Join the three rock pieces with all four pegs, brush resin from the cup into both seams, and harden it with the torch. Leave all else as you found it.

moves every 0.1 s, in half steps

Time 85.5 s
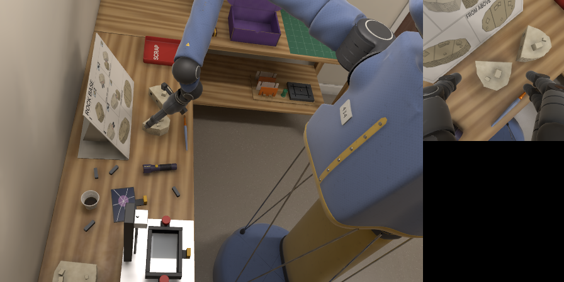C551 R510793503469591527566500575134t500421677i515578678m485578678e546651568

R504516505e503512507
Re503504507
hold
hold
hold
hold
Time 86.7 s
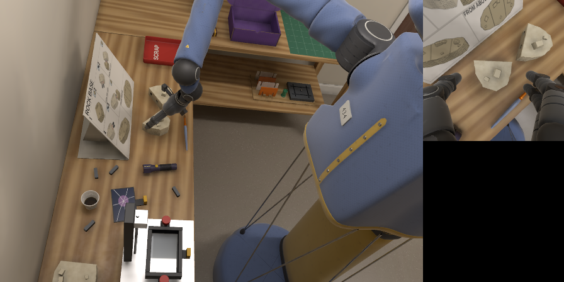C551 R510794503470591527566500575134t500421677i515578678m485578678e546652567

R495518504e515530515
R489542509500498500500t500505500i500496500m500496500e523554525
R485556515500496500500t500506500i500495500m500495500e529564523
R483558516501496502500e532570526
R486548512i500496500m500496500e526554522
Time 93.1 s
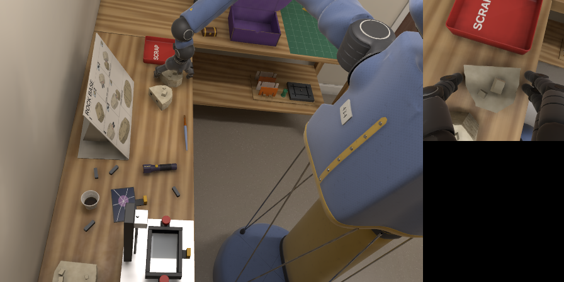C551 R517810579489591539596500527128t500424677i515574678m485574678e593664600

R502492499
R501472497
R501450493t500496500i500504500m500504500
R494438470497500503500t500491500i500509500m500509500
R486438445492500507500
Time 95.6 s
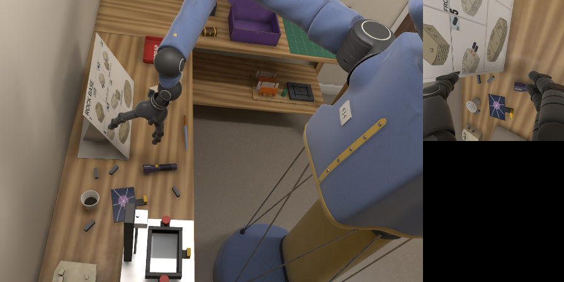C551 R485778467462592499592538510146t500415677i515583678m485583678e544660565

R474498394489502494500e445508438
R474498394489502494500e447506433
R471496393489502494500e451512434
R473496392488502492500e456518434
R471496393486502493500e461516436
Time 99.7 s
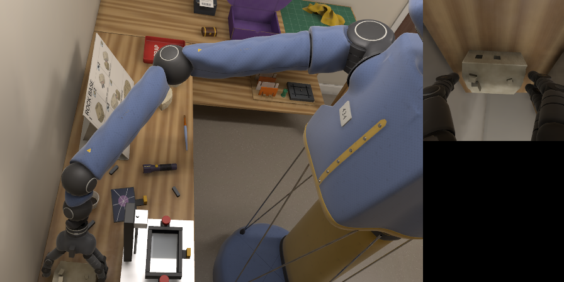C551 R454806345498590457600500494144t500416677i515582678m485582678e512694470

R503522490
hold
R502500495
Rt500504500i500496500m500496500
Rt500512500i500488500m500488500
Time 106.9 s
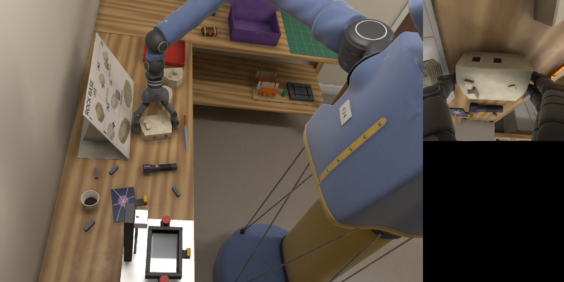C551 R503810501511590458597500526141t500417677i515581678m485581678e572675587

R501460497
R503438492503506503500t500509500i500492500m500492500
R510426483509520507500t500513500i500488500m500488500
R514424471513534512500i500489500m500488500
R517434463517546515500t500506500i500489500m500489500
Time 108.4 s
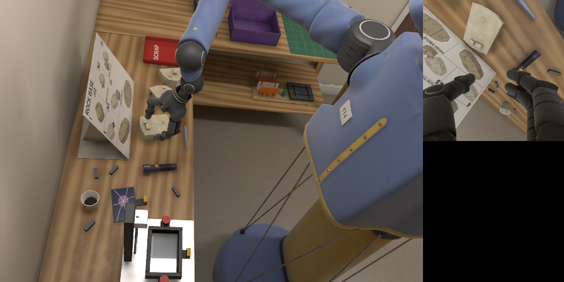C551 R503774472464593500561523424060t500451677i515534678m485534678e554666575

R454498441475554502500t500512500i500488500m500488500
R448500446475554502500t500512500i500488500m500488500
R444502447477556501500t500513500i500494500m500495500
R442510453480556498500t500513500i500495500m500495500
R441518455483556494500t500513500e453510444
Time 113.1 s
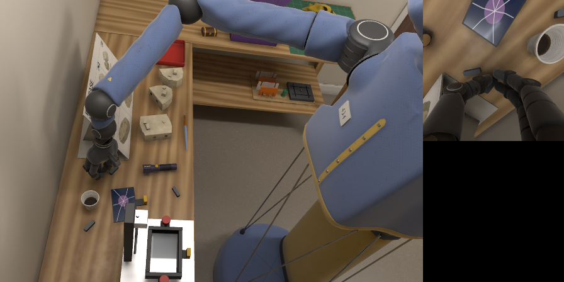C551 R460805441490600499427492432002t500486677i515508677m485513679e519677524

R590462535495498536500e555484618
R599462535495496541500
R602466538497496534500
R604474542498496522500
R599486546503496507500e550496568
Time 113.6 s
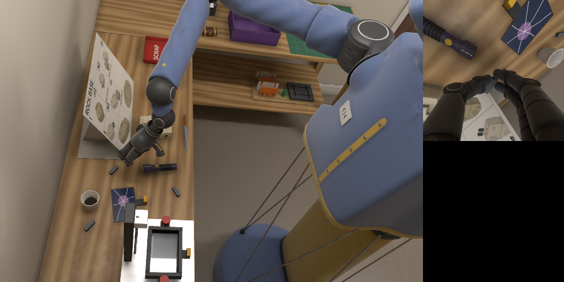C551 R486796452462592496435470430002t500486677i515508677m485513679e535675553

R595494552504496490500e539486547
R585504560507498474500e530480542
R576516570506498463500
R559528571506496461500
R543540562505496465500
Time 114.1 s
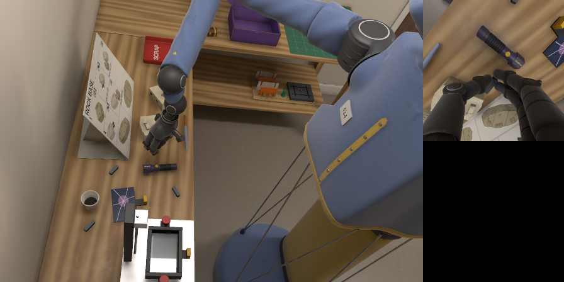C551 R507800470486599499432490427002t500486677i515508677m485513679e544672565

R526544541503498475500
R511538515
R503524503
R502508499502500499500
hold
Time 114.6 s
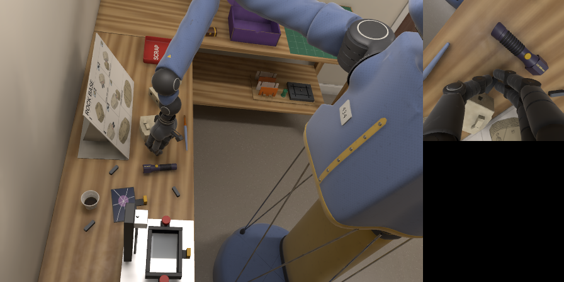C551 R509808474494600500432496427002t500486677i515508677m485513679e546675565

hold
R500498500
R496498510
R493498520e509490511
R494498522500498500500e512494513
R493498520e512496513
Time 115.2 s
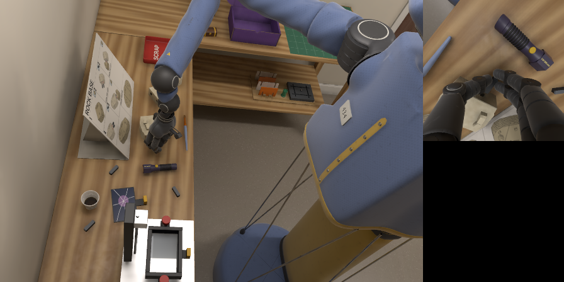C551 R508808477494600500432496426002t500486677i515508677m485513679e547674567

R495498515e511500511
R497496510
R500496504502500499500
R501494502501500497500
R500496500502500495500
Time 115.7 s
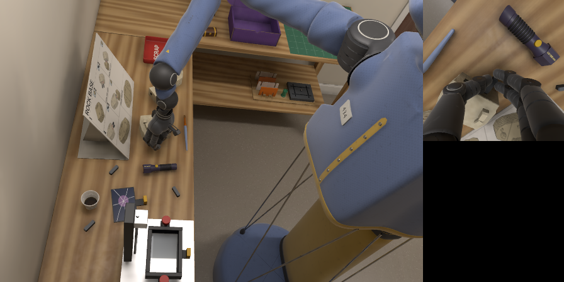C551 R507808480495600500433497426002t500486677i515508677m485513679e548673568

R498498501
R500500500501500502500
R503500503497500508500
R503498503497500510500
R503494503499500509500
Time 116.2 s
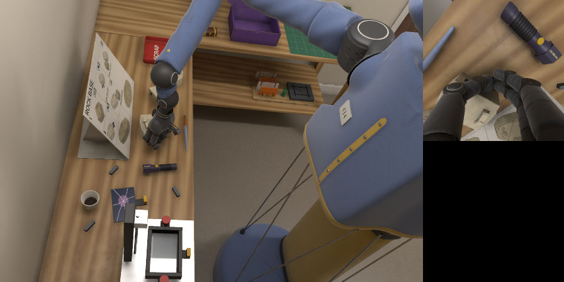C551 R506808481493600500433495426002t500486677i515508677m485513679e550674570

R501496502501500502500
R499496503500500496500
R498496501500500494500
hold
hold
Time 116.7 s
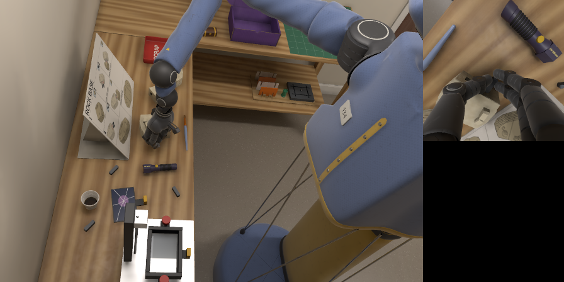C551 R506808482494600500433496426002t500486677i515508677m485513679e550673570

Rt500502499
Rt500501500m500499499
Rt500499500i500501500m500501500
Rt500498500i500503500m500502500
Rt500496500i500504500m500503500
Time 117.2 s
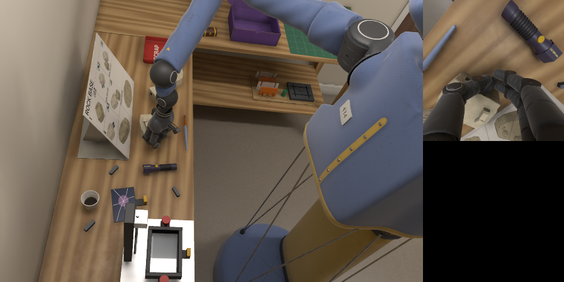C551 R506808482494600500433496426003t500485677i515509677m485514679e550673570

Rt500495500i500505500m500505500
Rt500493500i500509501m500507500
Rt500496500i500508501
Ri500506501m500503499
Ri500503500m500500499
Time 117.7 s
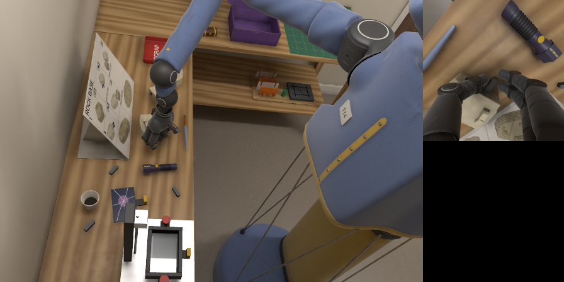C551 R506808482494600500433496426019t500478677i515519678m485521679e550673570

R501494497
R501476497i500501500
R502456499501498502500t500496499i500504500m500503500
R500440506502488504500t500488499i500512500m500512500e513470516
R498436512501476508500t500480500i500520500m500520500e521460524
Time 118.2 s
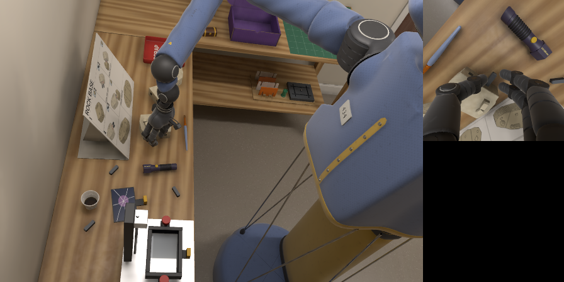C551 R506800482493600500436495424027t500474676i515524678m485524678e551669572

R495444519503462512500t500475500i500526500m500525500e535468538
R492460529502454514500t500473500i500528500m500527500e550484542
R488476535502450516500t500473500i500528500m500528500e556486548
R488494539505450517500t500475500i500528500m500528500
R488510535508450519500t500475500i500527500m500528500
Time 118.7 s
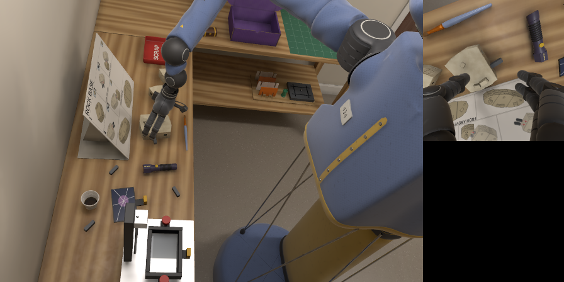C551 R503792490480598496473491404106t500435677i515564679m485564679e563664582

R491524530509452518500t500475500i500521500m500521500
R495536524509454518500t500485500i500514499m500515499
R497542519508458519500t500493500i500509499m500508499
R499546513505470513500t500495499
R500548506503484507500t500497499m500502500e510522503
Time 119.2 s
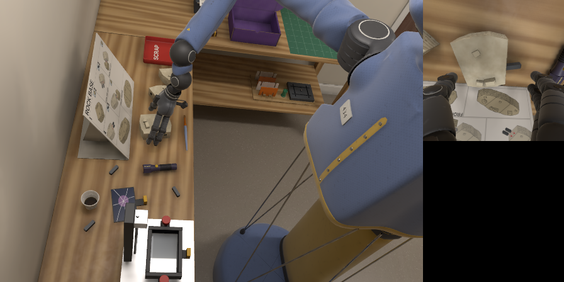C551 R500802497468594493513497401152t500411677i515589678m485588678e572668588

R502542499e499516498
R501530497t500506500i500495500m500495500
R501514497t500513500i500487500m500488500
Rt500512500i500487500m500489500
Rt500510500i500488500m500489500
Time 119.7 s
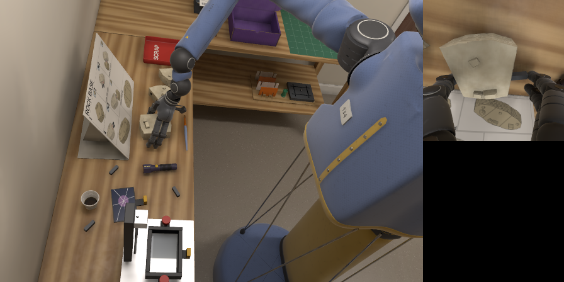C551 R500809497467594492516498401136t500420677i515579678m485578678e572671587

R504496498t500501500i500501500m500489499
Rt500498501i500497501m500499500
Rt500508503i500489502m500495502
Rt500527503i500474502m500483502
Rt500538501i500468501m500473501
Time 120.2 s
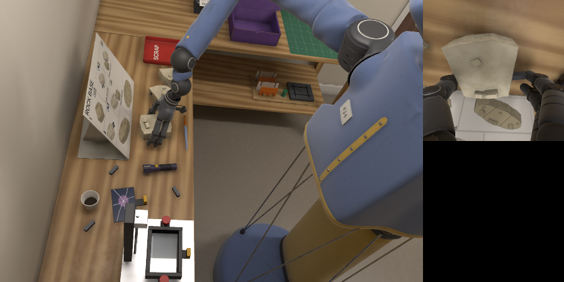C551 R500809497467594492516497401121t500426679i515571679m485567680e572671588

Rm500477500
Rt500530498i500466499m500483499
Rt500530497i500463498m500485498
Rt500526498i500469499m500488498
Rt500519499i500474500m500493499
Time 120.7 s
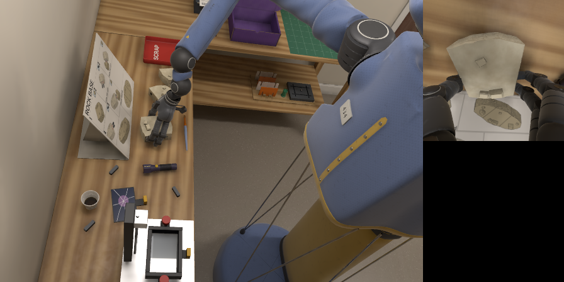C551 R500809497467594492516497401106t500434677i515571678m485553679e572671588

Rt500513500i500479500m500499499
Rt500506501i500484501m500503500
Rt500503501i500486501m500505500
Rt500501500i500488501m500506499
Rt500500499i500495501m500511499
Rt500502499
Ri500495501
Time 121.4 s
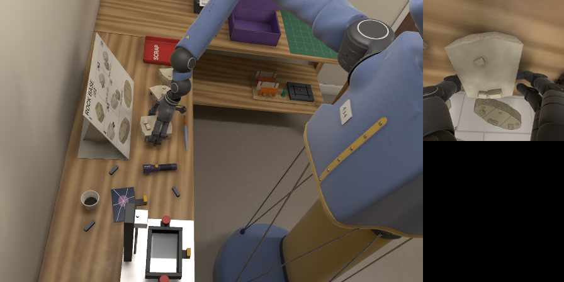C551 R500809497467594492516497401115t500430676i515570678m485564678e572671588

Rt500498500i500499501m500507500
Rt500490501i500507501m500512500
Rt500489500i500508501
Rt500493500i500507500
Rt500499500
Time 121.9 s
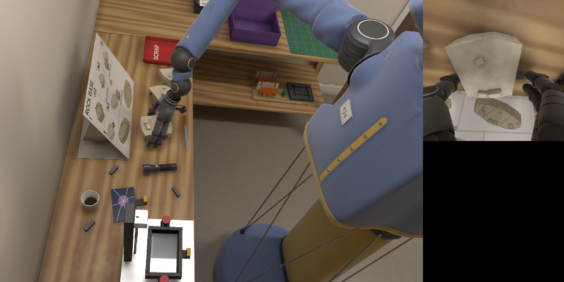C551 R500809497467594492516497401135t500420676i515577679m485577678e572671588

Ri500500499
R501490497
R501468497
R503446490498508501500t500507500i500495500m500495500
R504430472496526502500t500512500i500488500m500489500
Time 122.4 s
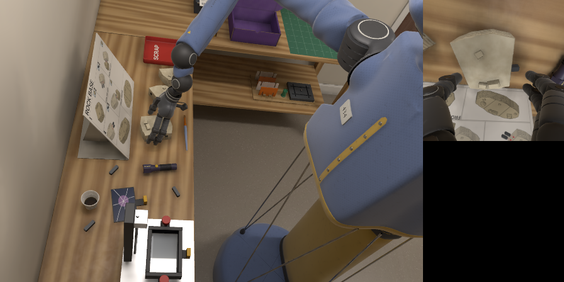C551 R500801496466594493511496401128t500424677i515575678m485575678e573669588

R503426454494542500500t500511500i500488500m500489500e463480478
R500430442492550501500t500508500i500488500m500489500e447484465
R498436436492554501500t500505500i500488500m500489500e441506457
R494446433489556500500t500504500i500488500m500489500e437514452
R488462429486556502500t500506500i500488500m500489500e433512447
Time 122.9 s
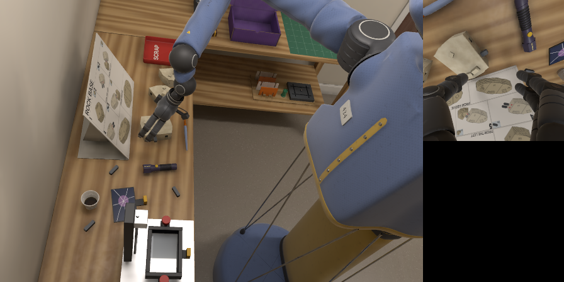C551 R499785481464593501464487408099t500435677i515556678m485557678e560668579

R476478426479554502500t500508500i500488500m500489500e439508447
R467492425476552504500t500509500i500488500m500488500e449514450
R458496429475552502500t500509500i500488500m500488500e454516452
R451502434476552499500t500509500i500488500m500488500e453514448
R447510440480552493500t500510500i500488500m500488500e444502437
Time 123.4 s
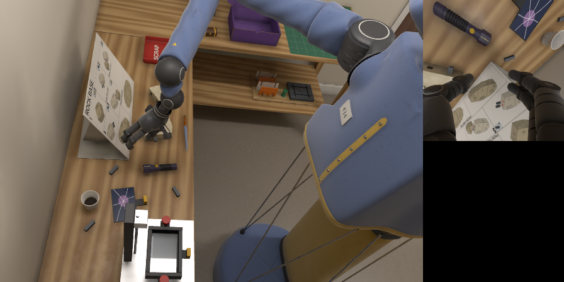C551 R488785462464593499425470441068t500448677i515538678m485540678e544671564

R445518445485552485500t500512500i500488500m500488500e439506424
R445524451489550479500t500512500i500488500m500487500e441514420
R450530456491550473500t500512500i500488500m500487500e449524422
R448530458490550471500t500512500i500495500m500493500e452526420
R451530460491548473500t500512500i500495500m500494500
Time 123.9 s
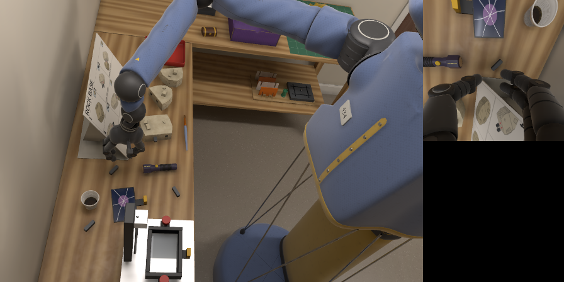C551 R473793450487599502402488486035t500467677i515523678m485524678e528674542

R457530464495542476500t500512500m500496500
R464526471494534481500t500503499i500496499m500495499
R480526482495520489500t500512496i500488497m500488496
R495526493498508496500t500504499i500498499m500497499
R501514497t500513496i500492497m500492497
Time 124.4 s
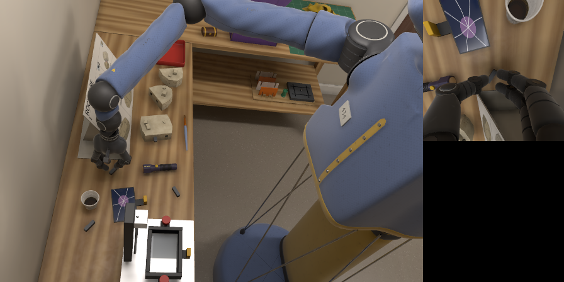C551 R466801445501600500400501508013t500480675i515516676m485515676e522681530

Rt500499502i500505502m500506502
Ri500505502
hold
R501500497
R502516495500502500500
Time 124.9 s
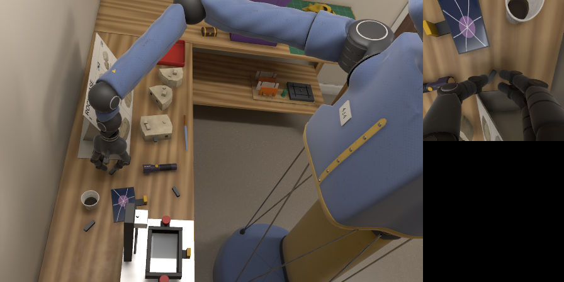C551 R466802445500600500400500508019t500479676i515520678m485520678e522682529

R502532495500504500500
R502540495e498522486
R500538496501502502500e498520486
R501528497e500518489
R504518498e503516497
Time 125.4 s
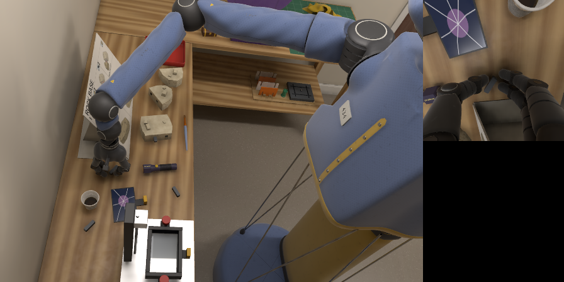C551 R466811444500600500401500510019t500479676i515520678m485520678e522686527

R504508498e501508497
hold
hold
Rt500504500i500495500m500495500
hold
Ri500495500m500495500
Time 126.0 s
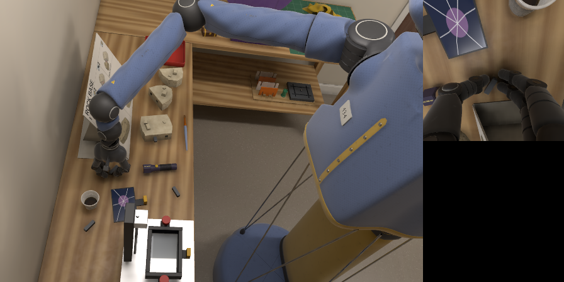C551 R466812444500600500401500510014t500481676i515518678m485518678e522687527

Rt500504500i500495500m500495500
Rt500504500i500495500m500495500
Rt500504500i500495500m500495500
Rt500504500i500495500m500495500
Rt500499500i500495500m500499500
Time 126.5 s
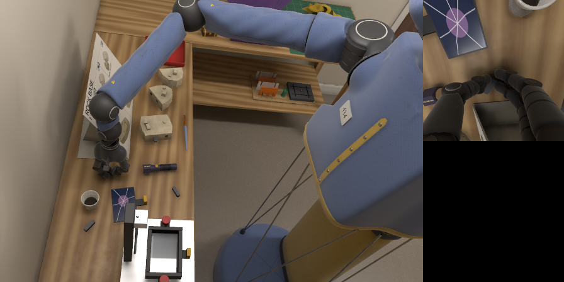C551 R466812444500600500401500510005t500485677i515511678m485513679e522687527

Rt500501499i500499499m500497499
Rt500503499i500500499
R504494498i500500499m500497499
R507474501501498502500
R516452507501494508500m500496499
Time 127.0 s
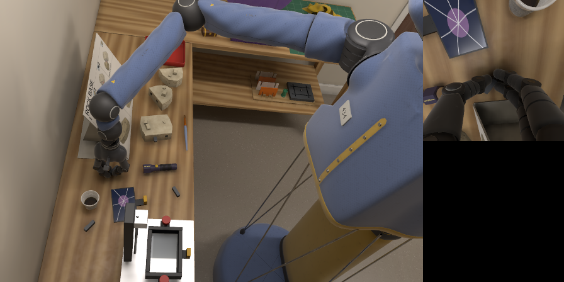C551 R467811444499600500400499510003t500485677i515509677m485512679e523686527

R540446518501482523500
R565450532501470539500
R580452543503464544500e566476618
R585458545505462539500e569478610
R590474545508460525500e568490591
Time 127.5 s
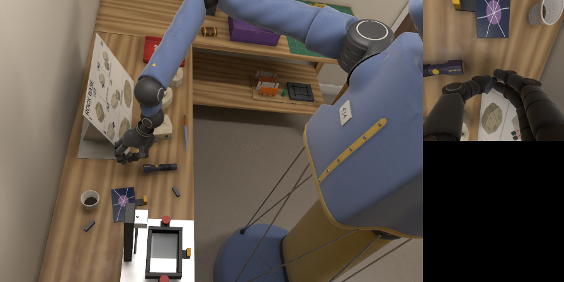C551 R480799452471596499405471487003t500485677i515509677m485512679e536679553

R593490548513460510500e558488573
R593500553517460493500
R591504554517460482500
R590514552514460471500
R587524549513460464500e521490526
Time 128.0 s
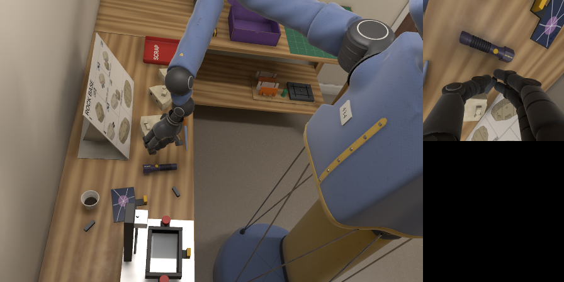C551 R507798467475597498419478446003t500485677i515509677m485512679e548676568

R573532541511466468500e512494513
R554534532508474473500
R531536518504486483500
R510530504501496493500
R502516499
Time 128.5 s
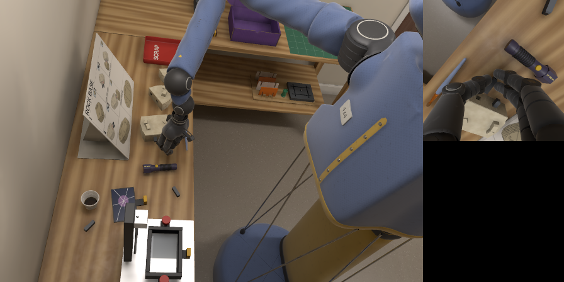C551 R520808475494600500429495430003t500485677i515509677m485512679e550677569

hold
hold
R502496499
R501496508500498500500
R501496517500496500500
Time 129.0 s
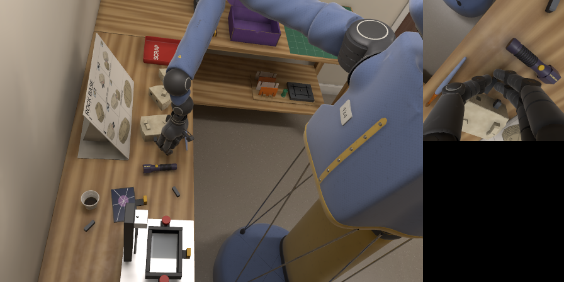C551 R520808476494600500429496429003t500485677i515509677m485512679e550677569

R502496521500494500500
R502496521
R501496517502498499500
R497498514502498499500
R497498510
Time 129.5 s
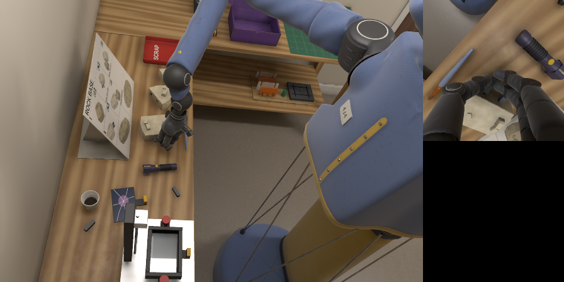C551 R519808481494600501432497427003t500485677i515509677m485512679e554676573

R499496509
hold
R501496502501500497500
R501496502502500495500
R501498502
